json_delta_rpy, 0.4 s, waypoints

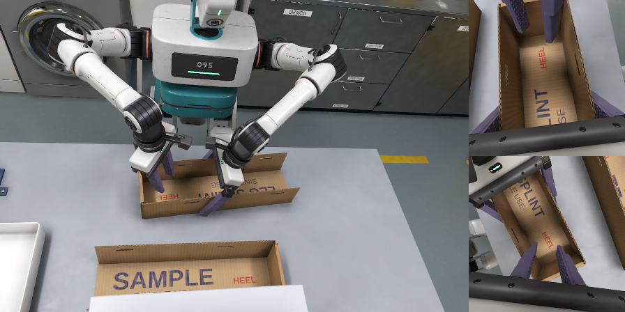R 523 -109 953, -2 17 -98, 88 -46 -10, 44. L 511 -5 876, 6 -41 -91, -99 -13 0, 126. Base. Camera 1046 -98 1775, -59 18 -79, 8 98 16

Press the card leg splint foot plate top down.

{"right": {"position": {"x": -0.7, "y": 15.9, "z": -75.5}, "rotation": {"roll": 11.5, "pitch": 1.3, "yaw": 0.2}, "grip": 0.00}, "left": {"position": {"x": -0.5, "y": 0.0, "z": -2.0}, "rotation": {"roll": 0.4, "pitch": 0.1, "yaw": -0.1}, "grip": 1.00}, "base": {"forward": -0.1, "left": 0.0, "turn_left": 0.0}}
